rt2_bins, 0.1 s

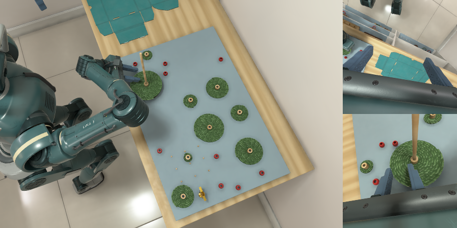R 448 -91 70, 70 -30 -65, -39 -92 0, 34. L 287 209 345, 0 0 -100, 0 100 0, 110. Base. Camera 259 -613 1116, 19 27 -94, 82 -58 0

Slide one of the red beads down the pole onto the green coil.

0 135 142 126 128 128 128 177 128 128 128 128 128 128 0 128 128 128
